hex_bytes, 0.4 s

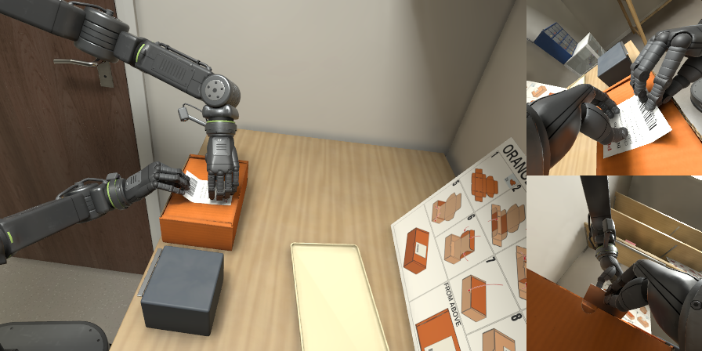R -130 497 620, 90 36 25, 38 -93 -4, 0, tips 14 32 105, 19 41 105, 4 42 104, -10 44 101, -23 40 92. L -68 510 615, -5 100 0, -16 -1 99, 26, tips 14 -19 105, 18 -57 105, 3 -58 104, -11 -58 102, -23 -60 92. Base. Camera 1442, 4 60 80, 100 -7 0

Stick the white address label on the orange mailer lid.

8058267FC800800800FFF7D171985082188B83380081D80A80A8127FB807811807800800800800800800DD180F7737DA8018497E98048187F3800800800800800800800800800
